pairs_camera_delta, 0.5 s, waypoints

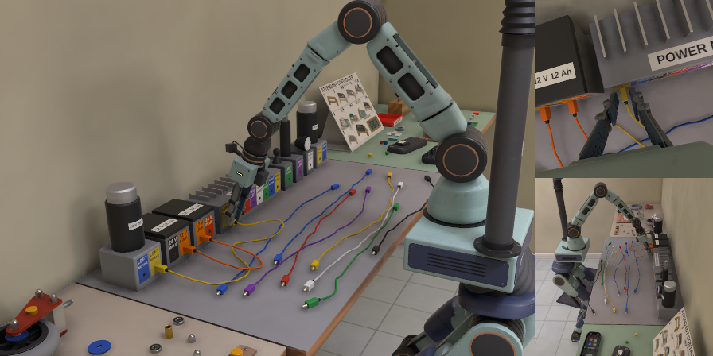R -92 100 1572, -30 82 48, 49 -30 82, 26. Base. Camera 661, -3 -94 -33

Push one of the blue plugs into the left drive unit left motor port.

position x=+4 y=-24 z=-24 rotation rx=-0.2 ry=-5.5 rz=-2.0 grip=-1 | base forward=+0 left=+0 turn_left=+0.0
